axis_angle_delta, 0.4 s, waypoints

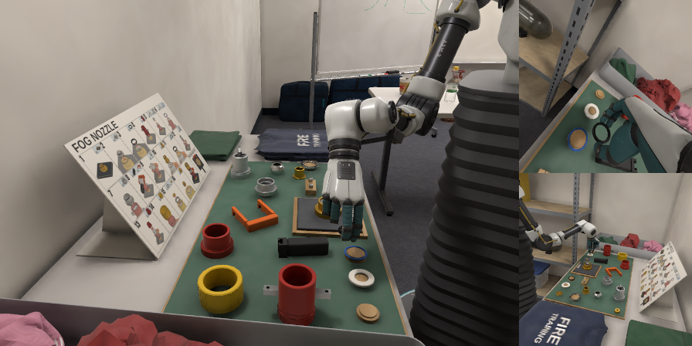R 529 -237 90, 1 0 -100, 87 49 1, 35, tips 15 21 124, 24 71 125, 6 71 125, -10 41 64, -21 39 58. Base. Camera 1108 -15 490, -72 -55 -42, -60 80 -2

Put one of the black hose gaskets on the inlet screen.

position: -9.1 -7.5 1.7; rotation: -0.01 0.02 1.00 16.8; gripper: 3.4; thumb: 0.0 0.1 0.0; index: 0.0 0.0 0.0; middle: 0.0 0.0 0.0; ring: 0.0 0.0 -0.1; little: 0.0 0.0 0.0
base: 0.0 0.0 0.0
